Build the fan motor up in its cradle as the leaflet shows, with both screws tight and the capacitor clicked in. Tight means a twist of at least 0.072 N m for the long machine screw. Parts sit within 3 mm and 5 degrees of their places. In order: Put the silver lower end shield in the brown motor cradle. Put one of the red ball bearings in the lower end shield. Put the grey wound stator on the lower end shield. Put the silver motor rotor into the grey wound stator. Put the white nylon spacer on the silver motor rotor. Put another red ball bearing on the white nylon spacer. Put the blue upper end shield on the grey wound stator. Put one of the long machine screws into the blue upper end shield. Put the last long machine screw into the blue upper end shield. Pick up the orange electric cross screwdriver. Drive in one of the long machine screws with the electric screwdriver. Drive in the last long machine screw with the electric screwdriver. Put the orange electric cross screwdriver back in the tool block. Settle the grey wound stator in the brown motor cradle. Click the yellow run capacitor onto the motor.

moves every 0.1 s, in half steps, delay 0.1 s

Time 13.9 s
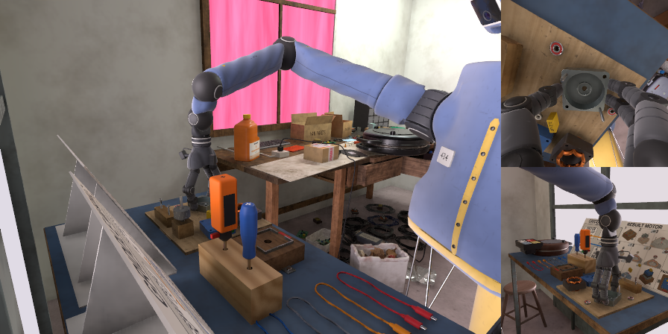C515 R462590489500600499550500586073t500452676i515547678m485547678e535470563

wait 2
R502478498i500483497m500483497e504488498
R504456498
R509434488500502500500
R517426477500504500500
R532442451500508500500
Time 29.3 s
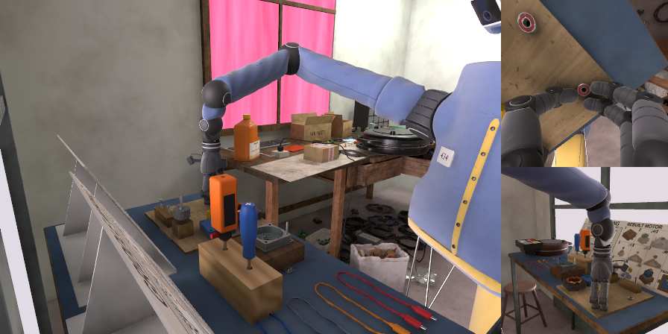C515 R468596501500600500522500598012t500479658i515518660m485509660e541474573

hold
Ri500498500
hold
Ri500497499m500499500
hold
R502494500
R502484500
R502464498
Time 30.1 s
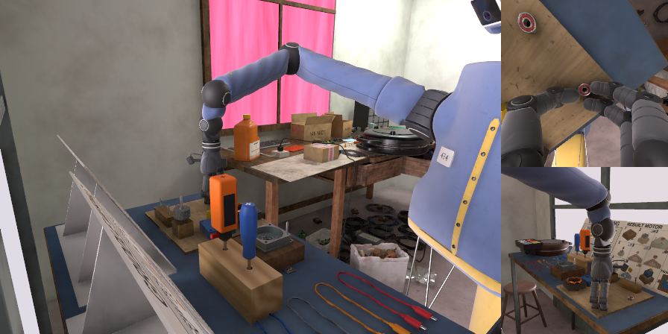C515 R468596501500600500522500598010t500481658i515518660m485509659e541474573

R502442496
R502418494e516464497
R504402494e518456493
R515406477e513458487
R528426447e501464478
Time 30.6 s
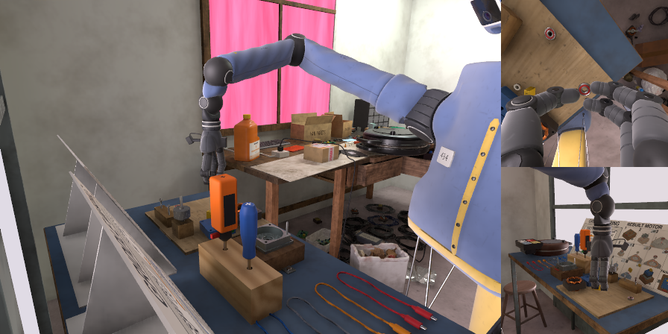C515 R469576500500600500522500598010t500481658i515518660m485509659e545466573

R540452420e494454462
R548478408500498498500e490450449
R553490404e484466451
R553494402500498500500e476484457
R553494402e472490457
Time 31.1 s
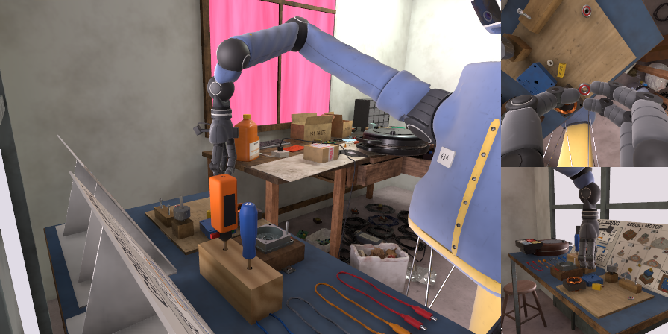C515 R480568477500600501521499598010t500481658i515518660m485509659e544454562

R553496402498498498500e472490453
R553498402498498498500e472492451
R553498402e470494447
R555500402498498500500e469494442
R553500402e469494438
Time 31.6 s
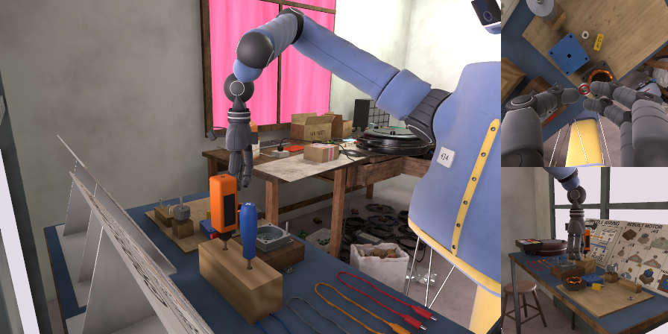C515 R494567451500600501519499598010t500481658i515518660m485509659e536449547

R553502402498498498500e469496434
R553504402498498498500e469500430
R553508404e469502428
R550514408498498500500e469506428
R539528428e469516440
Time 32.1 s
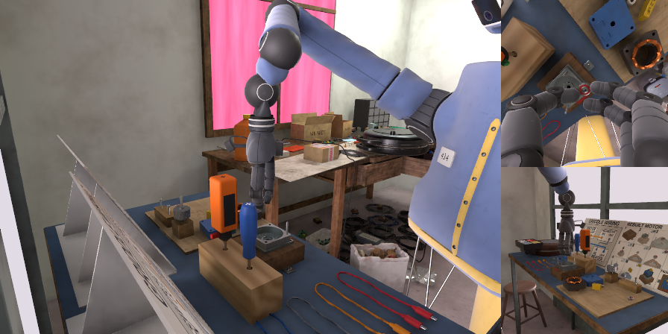C515 R506569427500600501518499598010t500481658i515518660m485509659e528447527

R524546455e468530460
R513550481e473534481
R504540494
R502522498
R502506498
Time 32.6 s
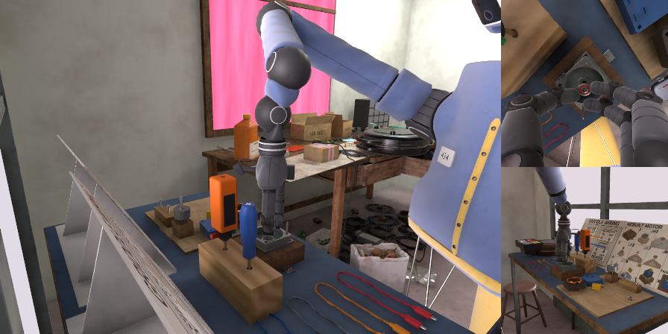C515 R512580416500600500517499599010t500481658i515518660m485509659e521452516

hold
hold
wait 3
R504506498
R504514498
R504514498
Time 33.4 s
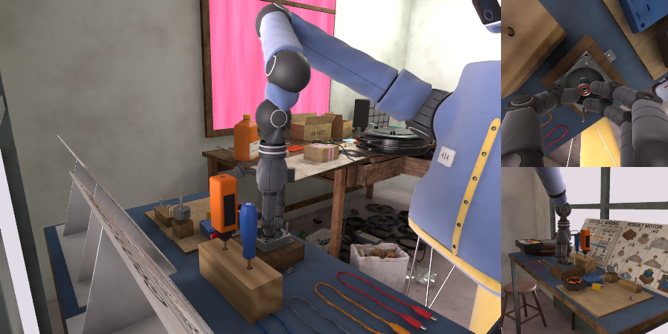C515 R512582416500600500517500599010t500481658i515518660m485509659e520453516

R502510498
hold
hold
hold
Rt500501500i500498500
Rt500499500i500499500
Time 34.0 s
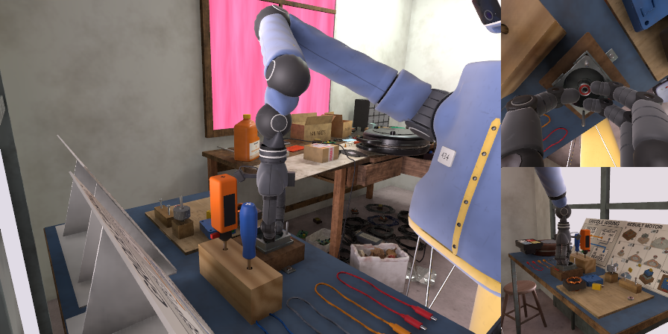C515 R512584416500600500517500599010t500481658i515518660m485509659e519455516

Rt500498500i500502500m500502500
Rt500497500i500503500m500503500
R502500498t500495500i500505500m500505500
Rt500491501i500510501m500512501
Rt500490502i500511501m500515502
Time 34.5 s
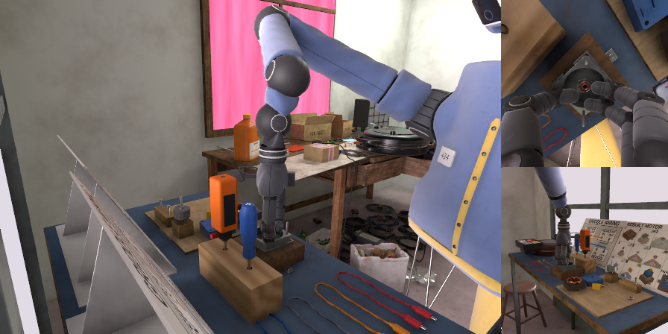C515 R512584416500600500517500599013t500479657i515519659m485510658e519455516

Rt500491502i500510501m500518502
Rt500493502i500508501m500515502
Rt500494503m500514502
Rm500513503
Rt500498503i500500501m500506503
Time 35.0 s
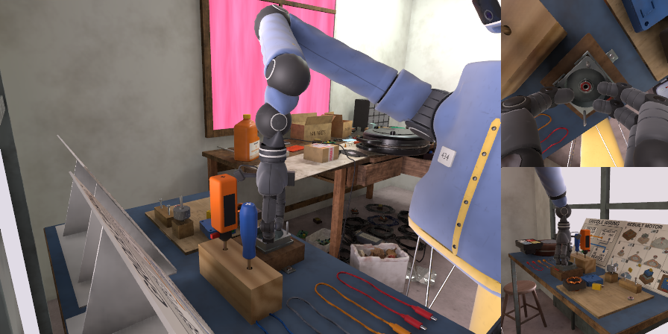C515 R512583416500600500517500599032t500472657i515529659m485525658e519454516

R502494500t500502501i500497500m500499502
R502474500i500496501m500498502
R502460498t500501500i500501500m500501501
R504458498t500504498i500498499m500498499
R502472498t500501500i500498500m500498500
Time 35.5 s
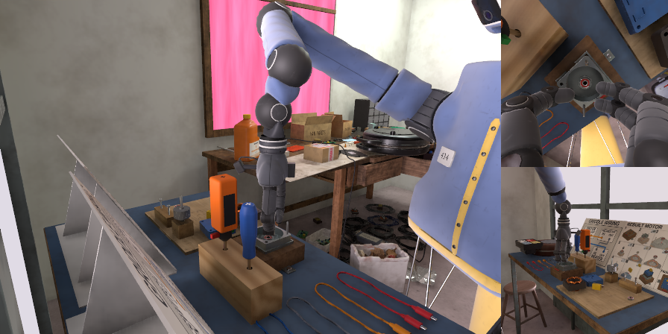C515 R512577416500600500517500599033t500473659i515528660m485528660e521452517

Rt500502498i500496499m500496499
Rt500506497i500493498m500494498
Rt500498500i500500501m500500501
Rt500501500i500499500m500499500
Rt500496502i500502501m500502501
Rm500501501
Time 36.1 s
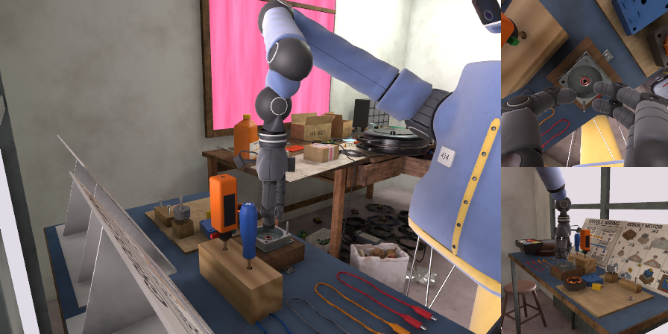C515 R512575416500600500517500599026t500475657i515524659m485524659e522450517

hold
hold
R502476498t500492501i500509501m500508500e512486503
R502456504500498502500t500488506i500517511m500516510
R495446526497490514500t500483515i500522518m500522517
R488446551493480528500t500477517i500519514m500519514
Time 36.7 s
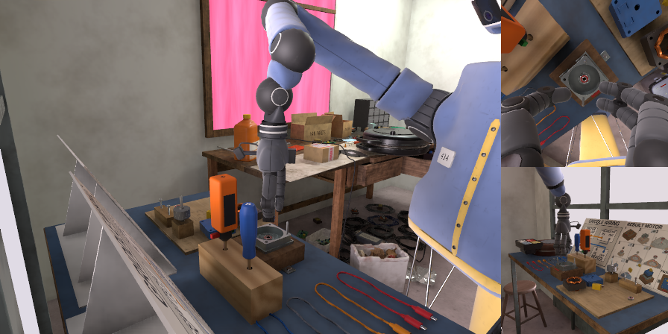C515 R511569417498600500515501599049t500465662i515536667m485536666e525447518

R478458577492470536500t500482511i500510506
R474474593494464538500i500508502m500508502e558498623
R467486597501462530500t500496500e554514621
R466492594507464514500t500499499m500504501e547528608
R464502592514464493500e534532586
